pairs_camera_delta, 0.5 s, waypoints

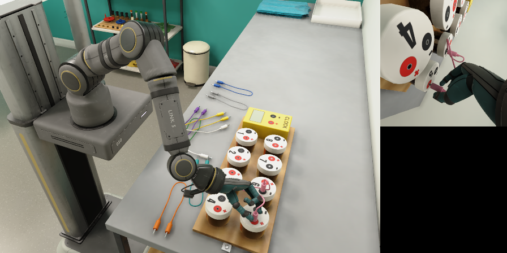R 157 212 730, 53 83 -17, 78 -40 48, 9, tips 13 24 105, 13 55 105, 6 37 62. Base. Camera 730, -1 -78 -63

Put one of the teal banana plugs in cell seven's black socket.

position x=-9 y=-13 z=+3 rotation rx=+0.5 ry=+0.1 rz=+0.3 grip=+4 thumb thumb_x=+0 thumb_y=-2 thumb_z=+0 index index_x=-1 index_y=+2 index_z=+0 middle middle_x=+0 middle_y=+0 middle_z=+0
